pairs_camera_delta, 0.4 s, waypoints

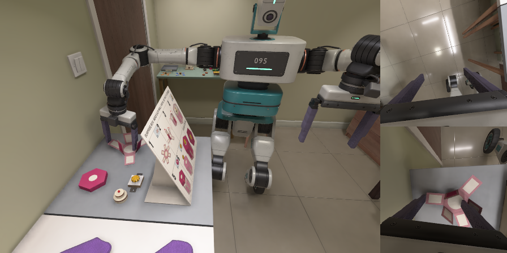R -300 73 782, -14 80 58, 96 26 -13, 114. L 421 42 550, 1 84 55, -98 -11 18, 128. Base. Camera 512, -1 -84 -55

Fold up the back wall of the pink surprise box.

R: position x=+3 y=+13 z=+7 rotation rx=-2.4 ry=+4.4 rz=-6.7 grip=-3 | L: position x=+0 y=+0 z=+0 | base forward=+0 left=+0 turn_left=+0.0
